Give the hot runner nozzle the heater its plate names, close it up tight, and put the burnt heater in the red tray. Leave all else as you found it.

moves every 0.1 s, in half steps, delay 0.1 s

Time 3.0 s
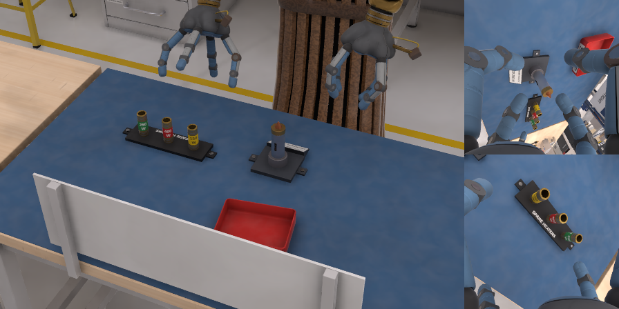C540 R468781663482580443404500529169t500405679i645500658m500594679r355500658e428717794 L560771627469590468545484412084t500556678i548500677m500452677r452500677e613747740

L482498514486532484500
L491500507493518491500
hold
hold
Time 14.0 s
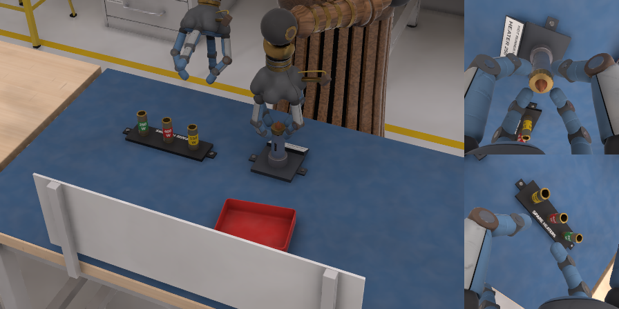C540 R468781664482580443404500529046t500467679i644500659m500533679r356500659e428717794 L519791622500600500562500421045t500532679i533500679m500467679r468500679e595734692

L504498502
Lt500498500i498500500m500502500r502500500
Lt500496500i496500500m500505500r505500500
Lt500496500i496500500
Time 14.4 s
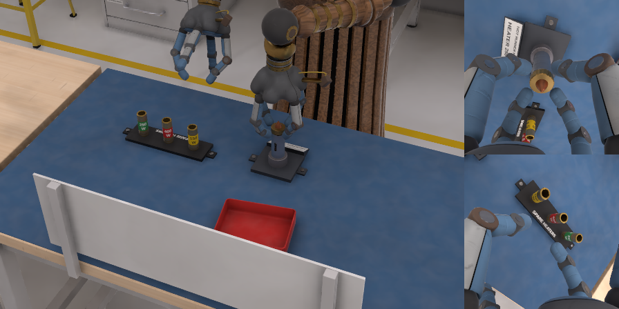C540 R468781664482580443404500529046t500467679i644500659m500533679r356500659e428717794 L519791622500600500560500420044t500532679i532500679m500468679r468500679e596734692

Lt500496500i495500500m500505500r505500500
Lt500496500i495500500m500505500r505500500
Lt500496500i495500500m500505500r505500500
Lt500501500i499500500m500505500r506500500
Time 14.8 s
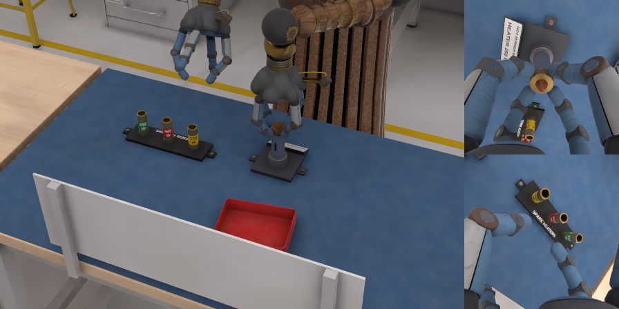C540 R468781664482580443404500529046t500467679i644500659m500533679r356500659e428717794 L519791622500600500560500420033t500526679i527500679m500474679r474500679e596734692

Lt500495497i492500496m500508496r508500496
Lt500482490i474500485m500525485r526500484
Lt500476486i466500478m500533478r534500477
L502498500500494500500i467500479r532500478
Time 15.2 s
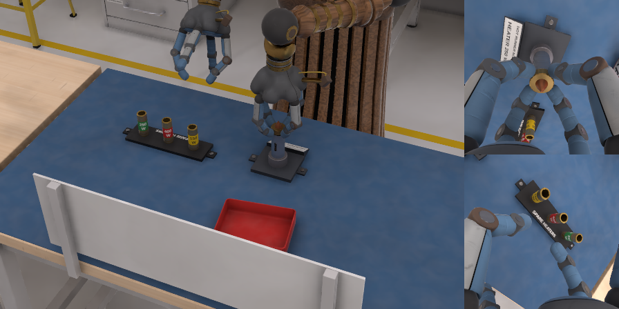C540 R468781664482580443404500529046t500467679i644500659m500533679r356500659e428717794 L519791622500600500560500420029t500525678i525500678m500477678r477500679e596734692

L502498500500460500500t500477487i467500479r533500478
L504496502500422500500t500477487i466500478m499533478r533501478
L504496502500404500500t500474484i462499474m498537474r537501474
L504496502500402500500t500470481i458499469m498541469r541501469
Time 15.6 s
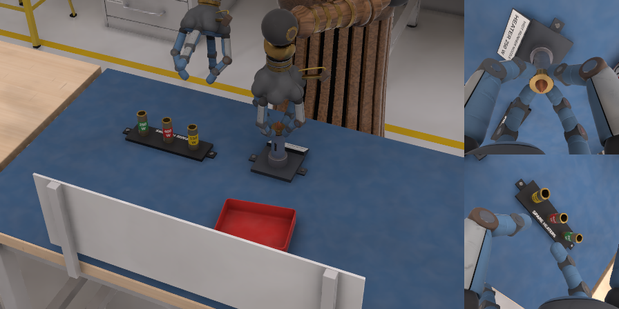C540 R468781663482580443404500529046t500467679i644500659m500533679r356500659e428717794 L519792622500600500587500451028t500524678i525501678m501477678r477499678e594734694

L504496502500400500500t500470480i457499467m498542467r542502467
L504496502500400500500i457499468
L502496502500402500500r542502468
L502496502500404500500m499542468
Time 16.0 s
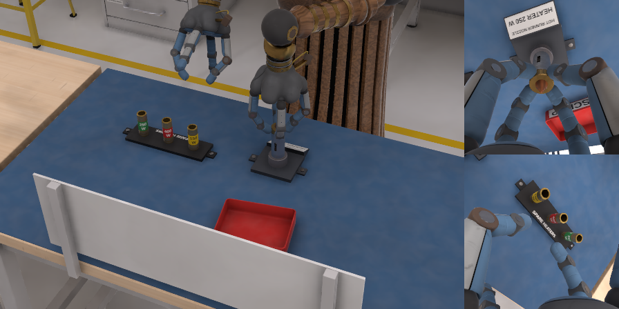C540 R468781663482580443404500529046t500467679i644500659m500533679r356500659e428717794 L519792621500600500599500516027t500524678i524501678m501477678r477499678e592735696

L502496504500404500500
L502496504500404500500
L502496502500406500500
L502496502500406500500
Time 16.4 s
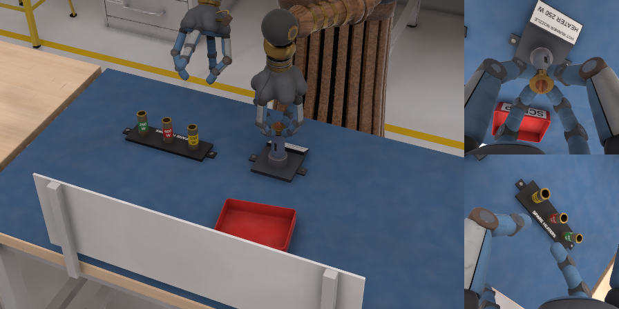C540 R468781663482580443404500529046t500467679i644500659m500533679r356500659e428717794 L519792621500600500561500579027t500524678i524501678m501477678r477499678e589735698

L502496504500406500500
L502496502500406500500
L502496502500406502500
L500496502498404500500
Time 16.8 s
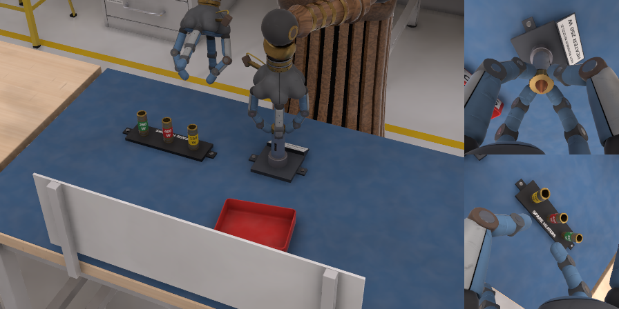C540 R468781664482580443404500529046t500467679i644500659m500533679r356500659e428717794 L519791622500600501493499600027t500524677i524501678m501477678r477499678e586735700

L500496502498404500500
L500496502500406502500
L500496502500406502500
L500496500500404500500
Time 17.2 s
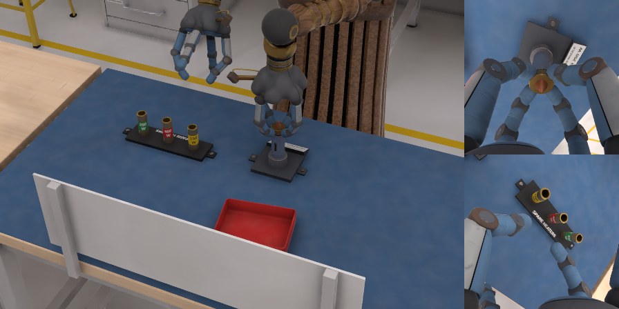C540 R468781664482580443404500529046t500467679i644500659m500533679r356500659e428717794 L519791622500600500428500569027t500524677i524500678m501477678r477499678e584735703

L502496500500404500500
L502496500500406500500
L502496500500404500500
L502496500498400500500
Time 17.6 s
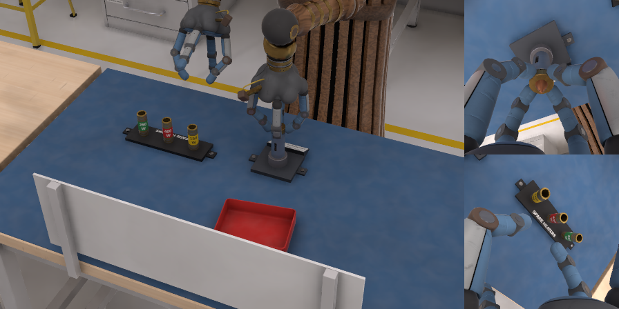C540 R468781664482580443404500529046t500467679i644500659m500533679r356500659e428717794 L519791622500600501400500502027t500524677i524501678m501477678r477499678e581735704

L502496500498400500500
L502496500500408500500
L502496500500444500500
L502498500500482500500
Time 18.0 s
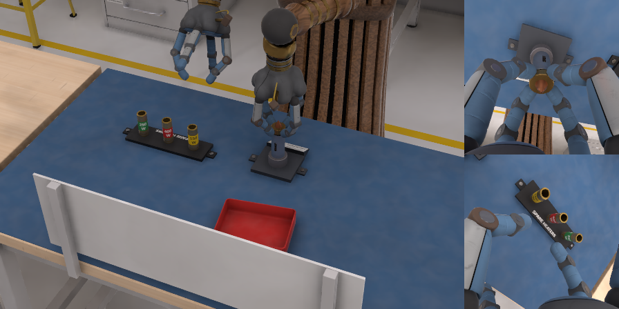C540 R468781664482580443404500529046t500467679i644500659m500533679r356500659e428717794 L519791622500600500429500430027t500524677i524501678m501477678r477499678e578735707

hold
Li457499468m498542468r542503468
Lt500477487i466499478m498534478r534503478
Lt500492496i487500494m500513494r513501494
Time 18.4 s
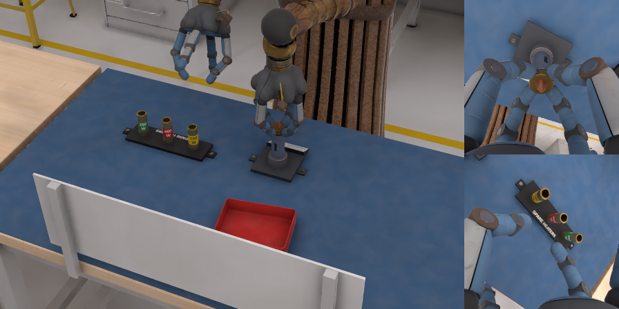C540 R468781664482580443404500529046t500467679i644500659m500533679r356500659e428717794 L519791622500600500431500427027t500524677i524500678m500477678r477500678e578735707

Lt500501500i500501500m501500500r500499500
L504498500498506500500t500501500i501500500m500499500r499500500
L504498500500512500500t500502499i501500499m500499499r499500499
L504500500500526500500t500502499i502500499m500499499r499500499
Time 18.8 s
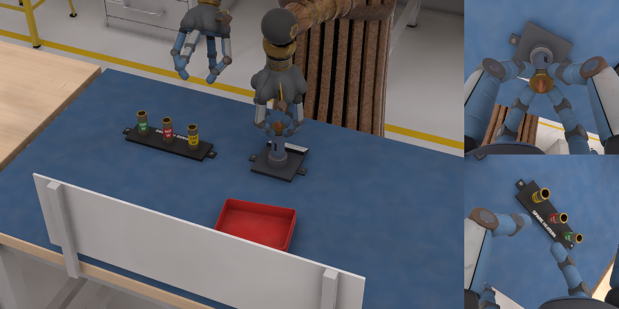C540 R468781664482580443404500529046t500467679i644500659m500533679r356500659e428717794 L519791622500600500430500429032t500526678i526500679m500474679r475499679e578735707

L502500500500542502500t500504500i504500500m501495499r495500499
L504498502500566502500t500504501i505500501m501494500r494500500
L504498502500586500500m500494500r494500500
L504498502500594500500t500502501m500497501r497500501
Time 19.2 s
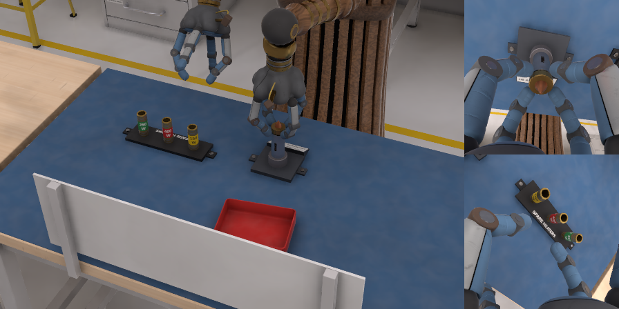C540 R468781663482580443404500529046t500467679i644500659m500533679r356500659e428717794 L519791622500600500410500456040t500530678i530500678m501470678r470500678e580735706

L502498500500596500500
L502498500500596500500m500501500
L502498502500596500500
L504500502500596502500
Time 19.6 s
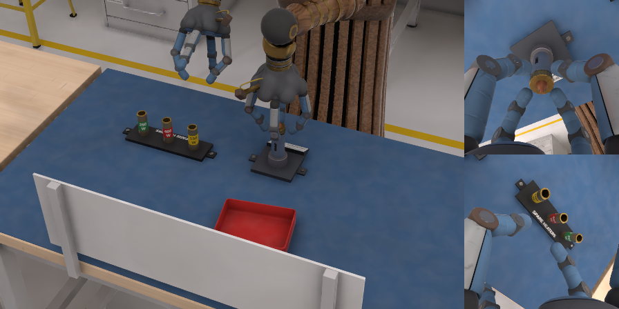C540 R468781664482580443404500529046t500467679i644500659m500533679r356500659e428717794 L519791622500600500407500536045t500532679i532500679m501467679r467500679e583735703

L504498500500594502500
L502498500500594500500
L502498502500596500500
L504498502500596500500
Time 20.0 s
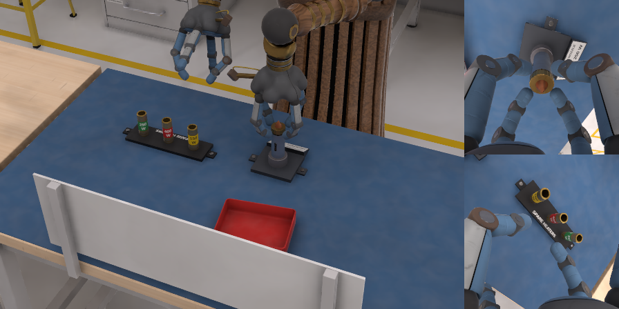C540 R468781664482580443404500529046t500467679i644500659m500533679r356500659e428717794 L519791622500600500456500590044t500532679i532500679m501468679r467500679e585735701

L504498500500594500500
L502498500500594500500
L502498502500596500500
L502498502500596500500
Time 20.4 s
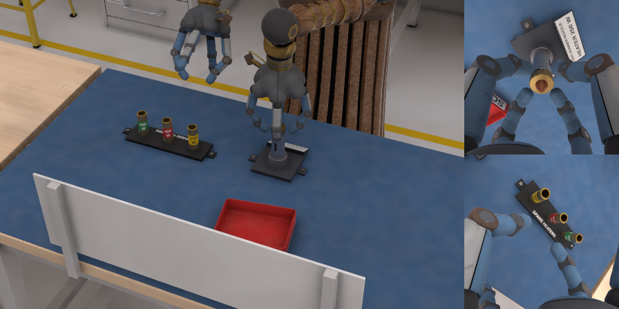C540 R468781664482580443404500529046t500467679i644500659m500533679r356500659e428717794 L519791622500600500519500598044t500532679i532500679m501468679r467500679e587735700

L504498500500594500500
L504498500500594500500
L502498502500596500500
L502498502500596500500
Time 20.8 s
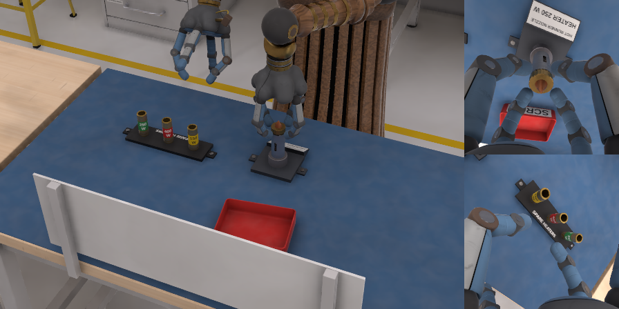C540 R468781664482580443404500529046t500467679i644500659m500533679r356500659e428717794 L519791622500600500580500559044t500532679i532500679m501468679r467500679e590735698

L504498502500594500500
L504500502500594500500
L502500500500596500500
L502498500500596500500
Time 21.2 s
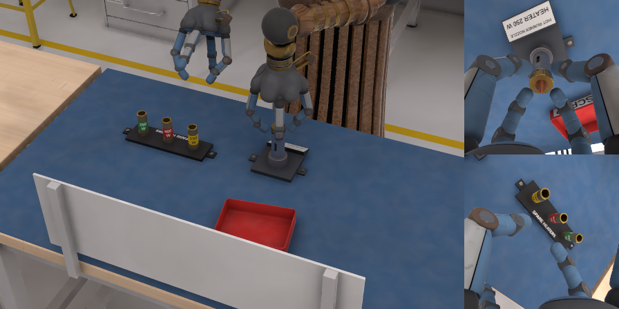C540 R468781664482580443404500529046t500467679i644500659m500533679r356500659e428717794 L519791622500600500599500489044t500532679i532500679m501468679r467500679e592735695

L504498502500594500500
L504498502500592500500
L502498502500562500500
L502498500500522500500
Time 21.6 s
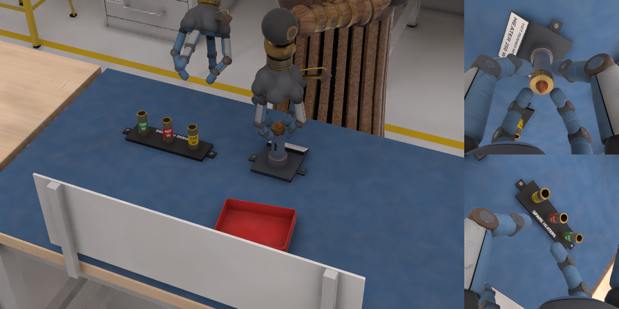C540 R468781664482580443404500529046t500467679i644500659m500533679r356500659e428717794 L519791622500600500567500425044t500532679i532500679m501468679r467500679e595734693

hold
hold
Lt500499500i499500500m499501500r502500500
Lt500495500i495500500m499504500r506500500
Lm500504500
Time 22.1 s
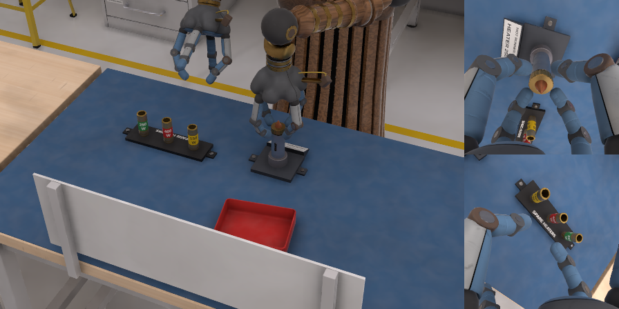C540 R468781664482580443404500529046t500467679i644500659m500533679r356500659e428717794 L519791622500600500559500419043t500531679i531500679m500468679r468500679e595734692

Lt500495500i495500500m500505500r506500500
Lt500495500i495500500m500505500r506500499
Lt500495500i498500500m500505500r506500500
Lt500497498i495500497m500505498r506500497
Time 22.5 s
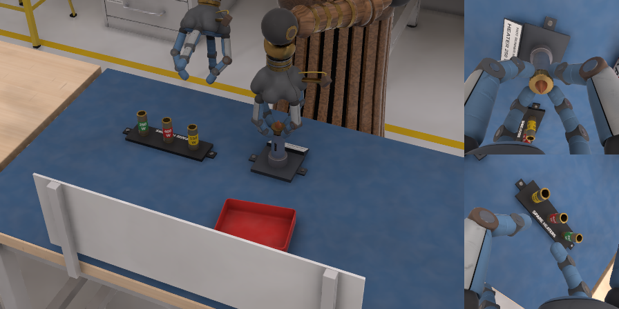C540 R468781664482580443404500529046t500467679i644500659m500533679r356500659e428717794 L519791622500600500559500419033t500526679i527500680m500473679r474500680e595734692

Lt500485491i476500486m500523487r524500486
Lt500473483i461500474m500538474r539500473
Lt500469479i456500467m500543467r545500466
Lm500542469r544501467
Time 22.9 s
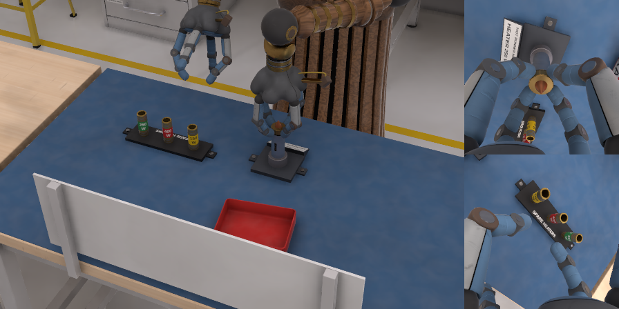C540 R468781663482580443404500529046t500467679i644500659m500533679r356500659e428717794 L519791622500600500559500419028t500524678i525500678m500475678r476499678e595734692

L504496502500466500500r543501467
L504494502500424500500i457499468m499542469
L504494504500406502500m497542469r543503467
L502494504500402502500
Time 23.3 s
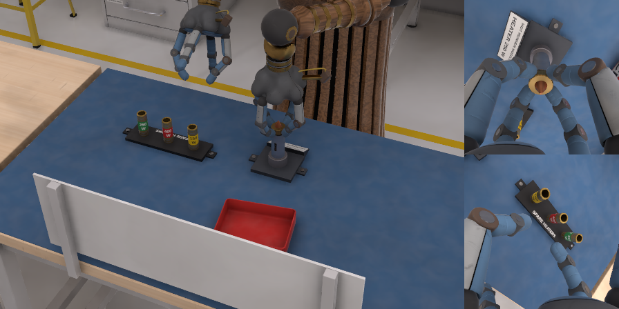C540 R468781663482580443404500529046t500467679i644500659m500533679r356500659e428717794 L519792621500600500585500447027t500523677i524502678m503476678r477497678e594735694

L502494502500402500500
L502494502500404500500
L502494502500404500500t500471481i457496468m496542469r542505468
L502494502500404500500
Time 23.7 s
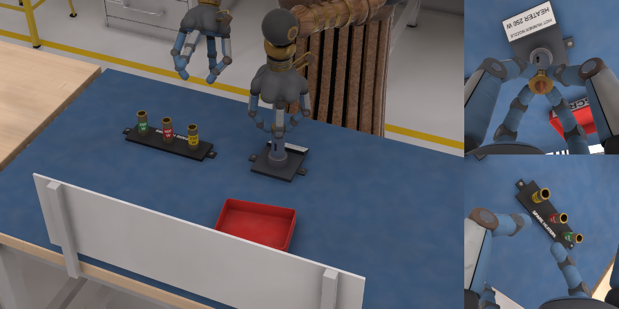C540 R468781664482580443404500529046t500467679i644500659m500533679r356500659e428717794 L519791622500600500600500509027t500523677i524502678m502476678r477498678e592735696

L502494502500406500500
L502494502500406500500
L502494502500404500500
L502494502500404502500
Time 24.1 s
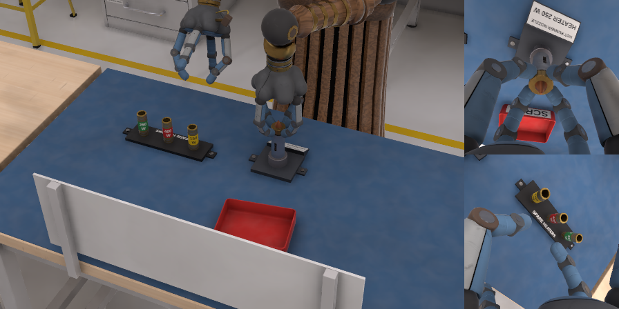C540 R468781663482580443404500529046t500467679i644500659m500533679r356500659e428717794 L519791622500600500567500574028t500523677i524501678m501476678r477498678e589735698

L502494502498404502500
L502494502498404500500i457495469m496542469r543505468
L500494500500404500500
L502494500500406500500
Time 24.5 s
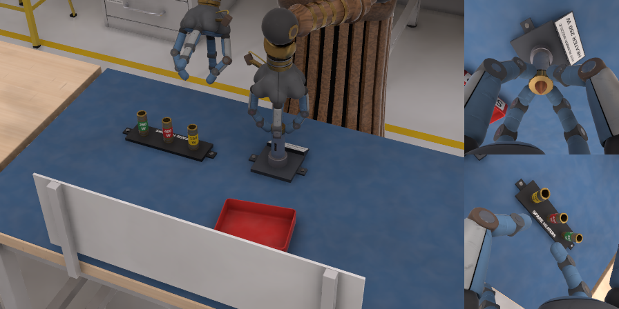C540 R468781664482580443404500529046t500467679i644500659m500533679r356500659e428717794 L519791622500600500499500600028t500523677i524501678m501475678r477498678e587736701

L502494500500406500500
L502494500500404502500
L502494500498404502500
L502494502500404500500i458497469r544504467
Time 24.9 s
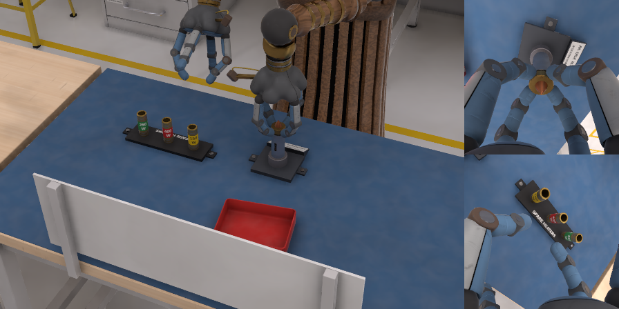C540 R468781664482580443404500529046t500467679i644500659m500533679r356500659e428717794 L519791622500600500432500573028t500523677i524500678m500476678r476499678e584735702

L504494502500404500500
L504494502500406500500
L504494502500406500500
L504494502500404500500
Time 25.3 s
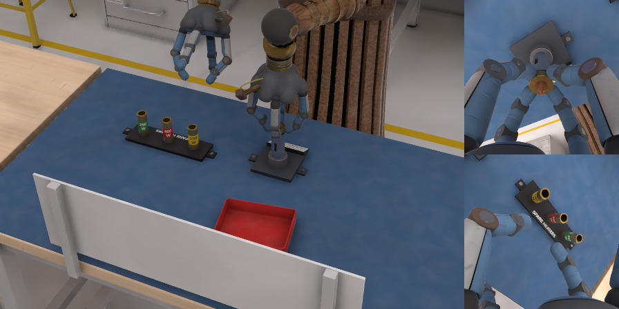C540 R468781663482580443404500529046t500467679i644500659m500533679r356500659e428717794 L519791622500600500400500508028t500523677i524499678m500476678r476500678e582735704

L502494502498404500500
L502494502498404500500
L504494502500426500500
L502494502500466500500
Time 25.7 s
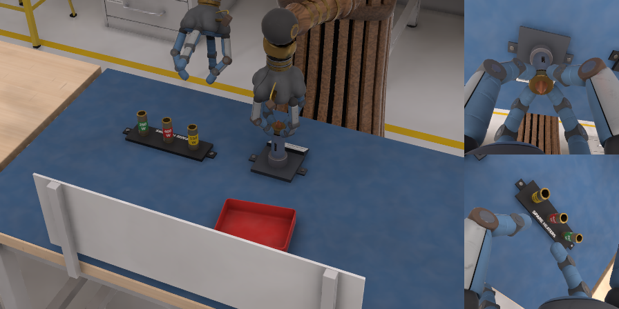C540 R468781663482580443404500529046t500467679i644500659m500533679r356500659e428717794 L519791622500600500421500438028t500523677i524499678m500476678r476500678e579735707

hold
hold
L504494504500502500500t500478486i467498478m498533478r535503476
L504494504500504500500t500492496i488499494m499512494r513501494
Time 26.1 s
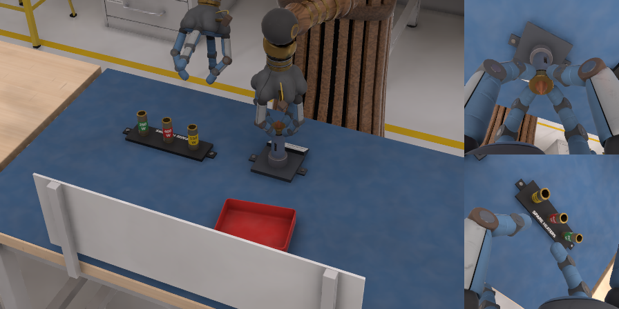C540 R468781663482580443404500529046t500467679i644500659m500533679r356500659e428717794 L519791622500600500431500427028t500523677i524499678m500476678r476500678e578735707

L502494502500506500500t500501500i501500500m500499500r500499500
L502496502500510500500m500499500r499500500
L504496502500524500500t500501499i501500499m500499499r499500499
L504498502500542500500t500501499i501500499m500499499r499500499
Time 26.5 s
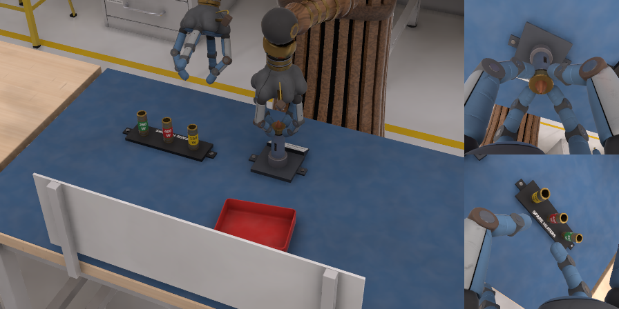C540 R468781664482580443404500529046t500467679i644500659m500533679r356500659e428717794 L519791622500600500428500430033t500525678i527499679m500473678r474500679e578735707

L504498502500566500500t500504500i504500500m500496500r494500500
L504498502500586500500t500506501i505501501m500495501r494500500
L504500500500594500500t500505501
L502500500500596500500r498500500
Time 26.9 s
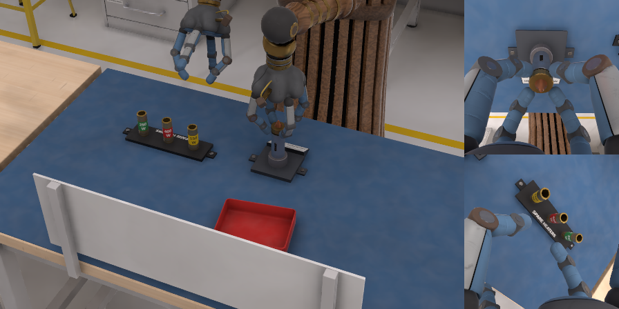C540 R468781664482580443404500529046t500467679i644500659m500533679r356500659e428717794 L519791622500600500402500481042t500531678i531500679m500469678r469500679e581735705

L502498502500596500500
L504498502500594500500
L504498500500594502500
L502498500500596502500
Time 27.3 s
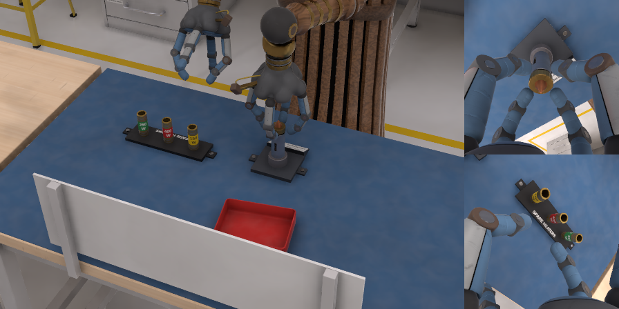C540 R468781664482580443404500529046t500467679i644500659m500533679r356500659e428717794 L519791622501600500410501544044t500532679i532500679m500468679r468500679e583735703

L502498500500596500500
L502498502500594500500
L504498500500594500500
L504498500500596500500
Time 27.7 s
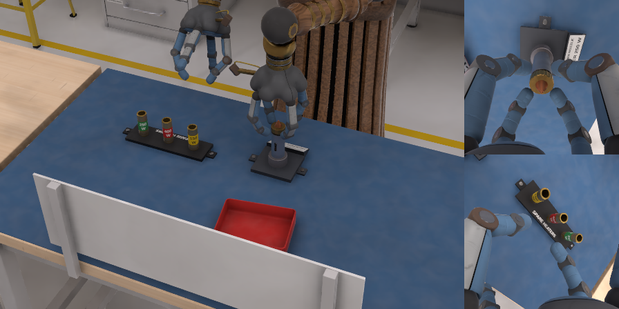C540 R468781664482580443404500529046t500467679i644500659m500533679r356500659e428717794 L519791622500600500464500593045t500532679i532500679m500468679r468500679e585735701

L502498502500596500500
L502498502500594500500
L504498500500594500500
L504498500500596500500
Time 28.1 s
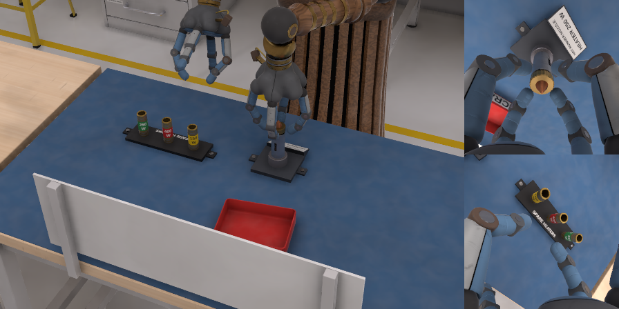C540 R468781664482580443404500529046t500467679i644500659m500533679r356500659e428717794 L519791622500600500537500593045t500532679i532500679m500468679r468500679e588735699

L502498502500596500500
L502498502500594500500
L504498500500594500500
L504498502500596500500
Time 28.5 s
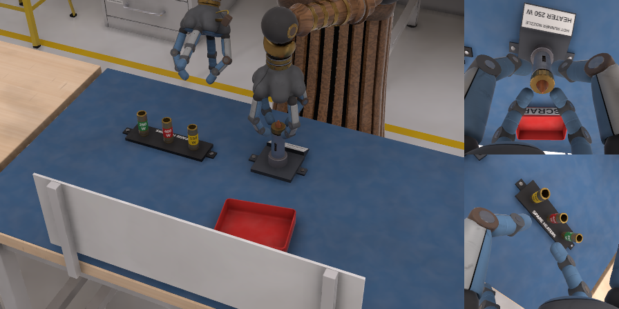C540 R468781664482580443404500529046t500467679i644500659m500533679r356500659e428717794 L519791622500600500594500535045t500532679i532500679m500468679r468500679e591735696

L502500502500596500500
L502500500500594500500
L504498502500594500500
L504498502500596500500
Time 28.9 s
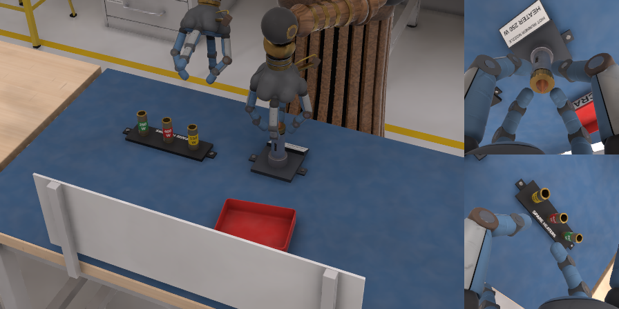C540 R468781664482580443404500529046t500467679i644500659m500533679r356500659e428717794 L519791622500600500593500463045t500532679i532500679m500468679r468500679e594735694

L502498502500594500500
L504498500500562500500
hold
L502498502
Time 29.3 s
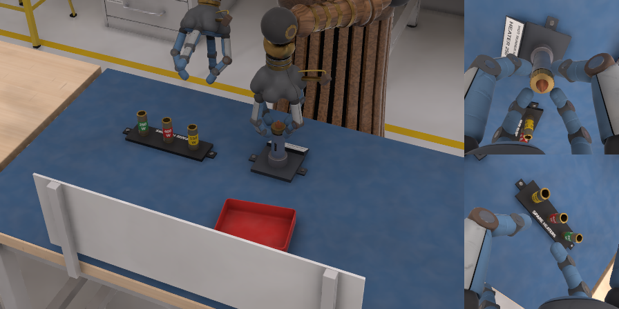C540 R468781664482580443404500529046t500467679i644500659m500533679r356500659e428717794 L519791622500600500559500419045t500532679i532500679m500468679r468500679e595734692

hold
Lt500498500i498500500m500502500r502500500
Lt500496500i495500500m500505500r505500500
Lt500496500
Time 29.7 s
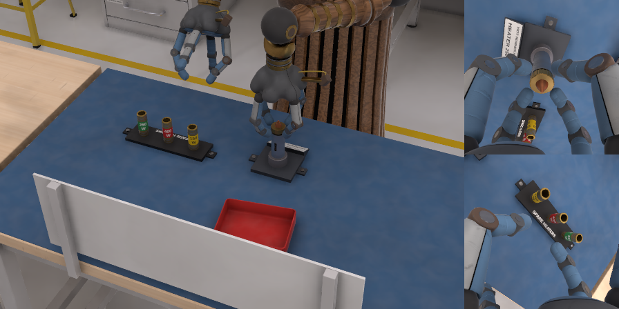C540 R468781664482580443404500529046t500467679i644500659m500533679r356500659e428717794 L519791622500600500559500419043t500531679i531500679m500469679r469500679e595734692

Lt500496500i495500500m500505500r505500500
Lt500496500i495500500m500505500r505500500
Lt500496500i495500500m500505500r505500500
Lt500499500i498500500m500501500r501500500
